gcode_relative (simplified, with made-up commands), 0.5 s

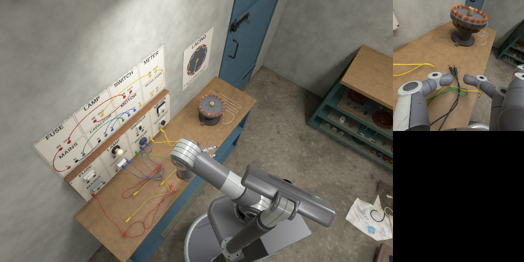R 560 46 933, 67 -54 -51, -54 -82 15, 19, tips 0 -22 158, 30 124 158, 0 20 160, -30 122 159. Base. Camera -119 443 2381, 47 -26 -85, -38 -92 7

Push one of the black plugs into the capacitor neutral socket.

G91 G1 X18.4 Y-19.5 Z-64.1 A0.2 B0.6 C-2.2 S18.9
